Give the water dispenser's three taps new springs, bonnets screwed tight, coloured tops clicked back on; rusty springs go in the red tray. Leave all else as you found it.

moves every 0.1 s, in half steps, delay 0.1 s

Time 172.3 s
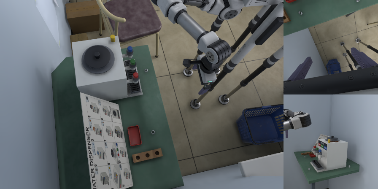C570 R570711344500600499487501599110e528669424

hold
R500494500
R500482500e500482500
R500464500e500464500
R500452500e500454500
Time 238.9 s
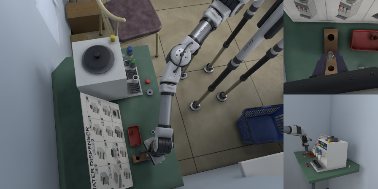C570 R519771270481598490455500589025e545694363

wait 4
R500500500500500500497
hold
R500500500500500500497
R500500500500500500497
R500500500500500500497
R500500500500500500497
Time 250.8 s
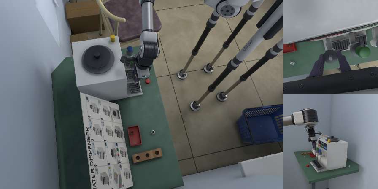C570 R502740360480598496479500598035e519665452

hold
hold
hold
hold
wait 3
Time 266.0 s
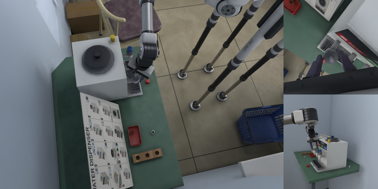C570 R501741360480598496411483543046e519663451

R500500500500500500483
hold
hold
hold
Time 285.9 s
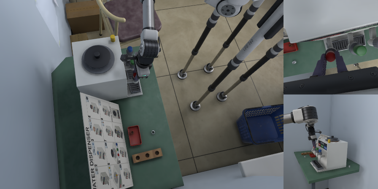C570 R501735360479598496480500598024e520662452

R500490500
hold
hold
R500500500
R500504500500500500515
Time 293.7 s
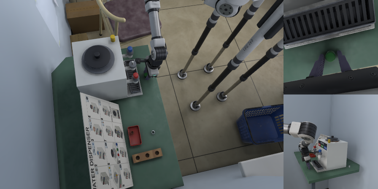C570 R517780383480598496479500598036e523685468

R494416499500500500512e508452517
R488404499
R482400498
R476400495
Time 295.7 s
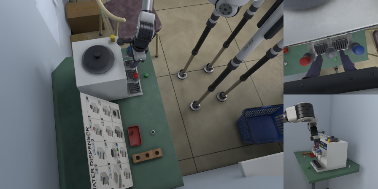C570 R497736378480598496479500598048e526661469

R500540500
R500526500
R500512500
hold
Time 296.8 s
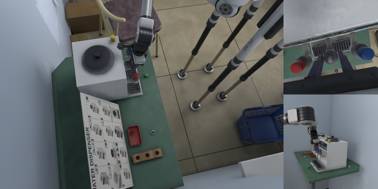C570 R497742378480598496479500598036e525664468

hold
hold
R500500500510456503500
R500500500518412504500
R500500500524392505500
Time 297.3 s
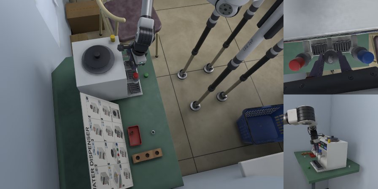C570 R497742378480598494451495587036e525664469

R500500500524396505510
R500500500518434504500
R500500500510474503500
hold
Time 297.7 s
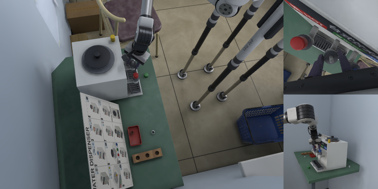C570 R497742378480598495416486553046e526662468

R500500500500508502500
R500500502492546499500
R500500502484586496500e498512502
R500500500478608496500
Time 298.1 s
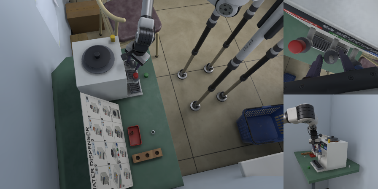C570 R497742378480598496437490577046e525663468

R500500498476612495500
R500500500476612495500
R500500500478612496500
R500500500478610496500
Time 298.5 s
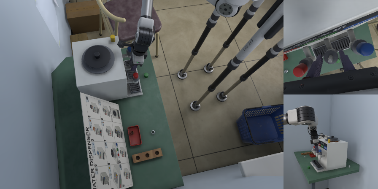C570 R497742378480598496503505600046e525665468

R500500500476610497500e500516504
R500500500476612497500
R500500500476612495500
R498500500478612496500
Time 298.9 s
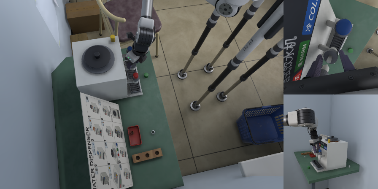C570 R497742378480598496581519556046e525668469

R500500500478612496500e498518502
R500500500476610495500
R500500500476610497500
R500500500478612497500
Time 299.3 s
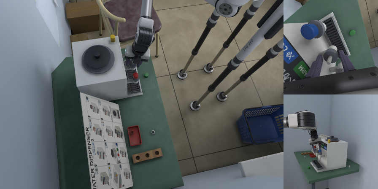C570 R497742378480598496595519477046e525672470

R500500500478612496500
R500500500476612495500e500526504
R500500500476612495500
R500500500476612495500
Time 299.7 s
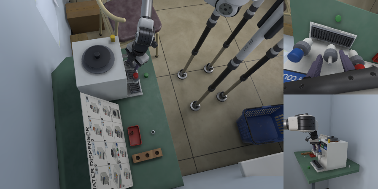C570 R497742378480598496556508418046e524675470

R500500500478610496500
R500500500478610496500
R500500500478612496500
R500502502478612496500
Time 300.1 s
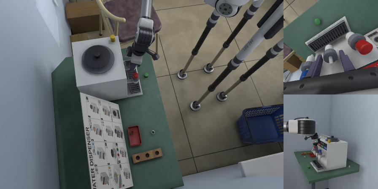C570 R497742378480598496479491403046e524680471

R500500500478604497500e502530502
R500500500486566498500
hold
R500500500500504500500
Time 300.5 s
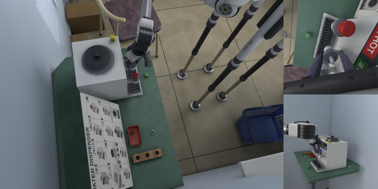C570 R497742378480598496428482433046e525685471

R500500500500500500477
hold
hold
hold
hold
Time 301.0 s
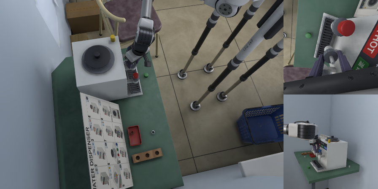C570 R497742379480598496427482434037e525685471

hold
R500500498502492500500
R500500498510454503500
R500500498518414504500
R500500498522392504500
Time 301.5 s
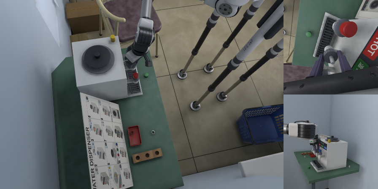C570 R497741378480598496444485419037e524682471

R498502500522388504500
R498502500522388504500
R498502500524390505500
R500500500524390505500
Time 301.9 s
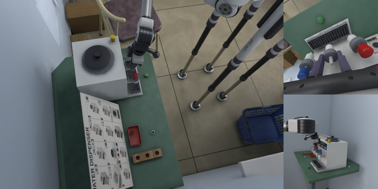C570 R497742378480598495521499402035e525677471

R500500500525388507500
R500498500527388507500
R500500500527388507500e497480492
R500500500525388507500
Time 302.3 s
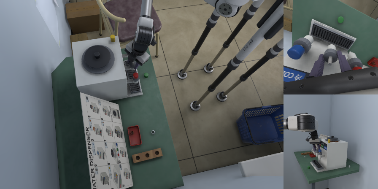C570 R497742378481598495579512440036e525674470

R498500500523388509500
R498500500523388509500
R498500500523388509500
R498502500523388509500
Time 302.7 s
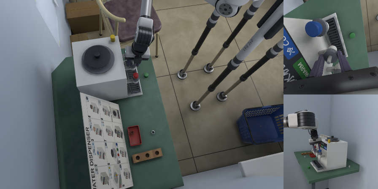C570 R497741378481598496594519530036e525669469

R498502500521388506500
R498502500522388504500
R496502500522388504500
R496502500524388505500
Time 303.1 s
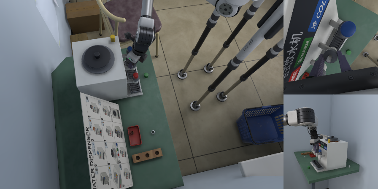C570 R498741378480598496549514586036e525666469

R496502500524388505500
R498502500524388505500
R498502500524388505500
R498502500523390507500e498498496
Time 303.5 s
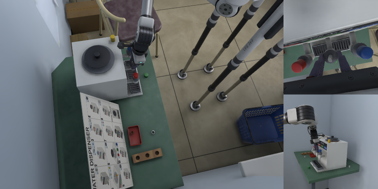C570 R497741378480598495470499595035e526663469

R498500500523396507511
R498500498517434506500
R498500498509474505500
hold
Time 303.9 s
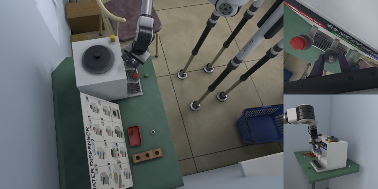C570 R497741379481598495417487555036e526663469

hold
hold
R500500500490546499500
R500500500480592496500
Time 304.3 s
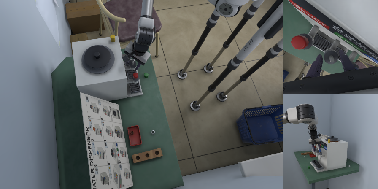C570 R497741378479598496418485555046e525662468

R500500502476610495500
R500500502476610495500
R500502500478612496500
R500502500478612496500
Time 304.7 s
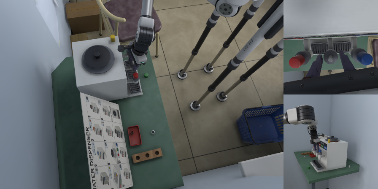C570 R497741378479598495482501598046e525664468

R500500500476612495500
R500498500476612495500
R500500500476612495500e498522502
R500500500476610495500
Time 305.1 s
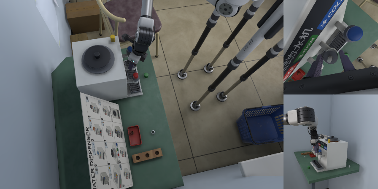C570 R497741378480598496551514585046e525666469

R500500500478610497500
R500500500478612497500
R500500500476612495500
R498500500476612495500
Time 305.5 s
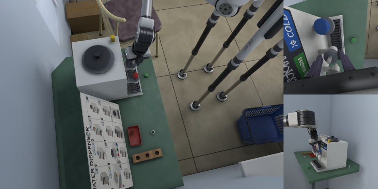C570 R497741378479598496596521518046e525669469

R498500500476612495500
R500500500478612496500
R500500500478610496500e498524500
R500500500478610497500
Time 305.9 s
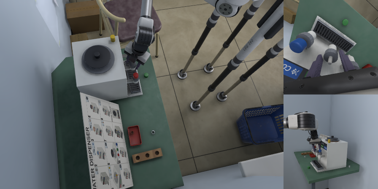C570 R497741378480598496572512431046e524674470

R500502500476612495500
R500500500476612495500
R500500500478612496500
R500500500478612496500
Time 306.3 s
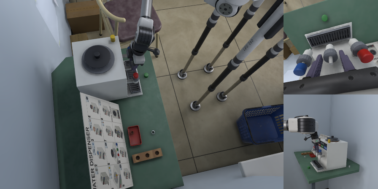C570 R497741378480598496499495400046e524679471

R500500500476612495500
R500500500478604497500e502532502
R500500500488566499500
R502500500496524500500
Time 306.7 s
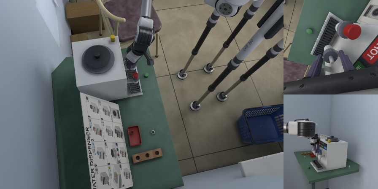C570 R497741378480598495430482430046e525684471

R500502500
R500500500500500500483
hold
hold
hold
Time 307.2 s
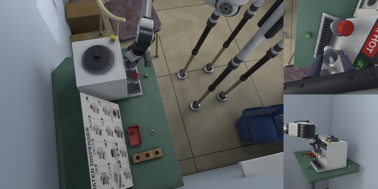C570 R497741378480598496427482434046e525684471

hold
hold
R498500498500492500500
R498500498508454501500
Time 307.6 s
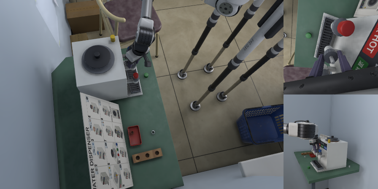C570 R497741378480598496428482433037e525684471

R498500500518414504490
R498500500521392506500
R498500498524388505500
R500500498524388505500
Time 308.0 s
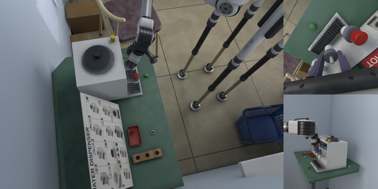C570 R497741378480598496480491402036e524679471

R500500500524388505500
R500500500524388505500
R500500500524388505500e500482498
R498500500526388505500
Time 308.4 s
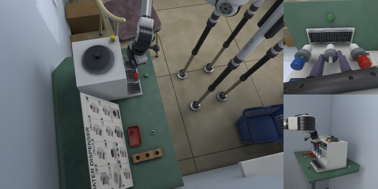C570 R497741378480598495558507419036e525674471

R498500500525388507500
R498500500525388509500
R498502500525388509500
R498502502525388509500
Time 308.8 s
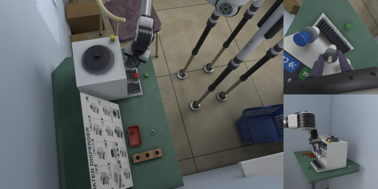C570 R497741378481598495596517478037e525671470

R498502502523388509500e502488500
R498502502523388509500
R498502502523388507500
R496502500523388507500
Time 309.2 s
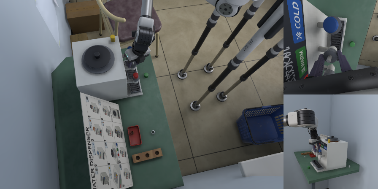C570 R498741378480598496573518566037e525667469

R496502500522388504500
R496502500524388505500
R496502500524388505500
R496502500524388505500
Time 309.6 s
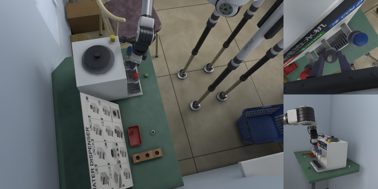C570 R498741378480598495511507599036e525664469

R496500500524388505500
R496498500523388507500
R496500500523396507510e499494494
R498500500515434506500
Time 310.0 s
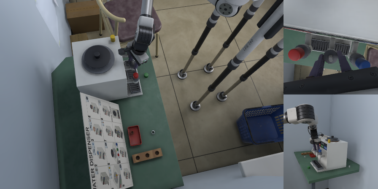C570 R497741378481598494428490569036e526662469

hold
R498502500504496502500
R500500500500508502500
R500500500492546499500
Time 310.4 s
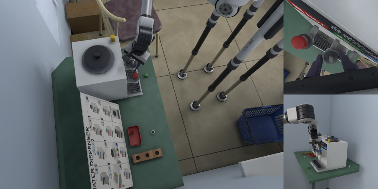C570 R497741378480598495416485553046e526662468

R500500500482586498500
R500500500478606496500
R500500500478612496500
R500500500476612495500
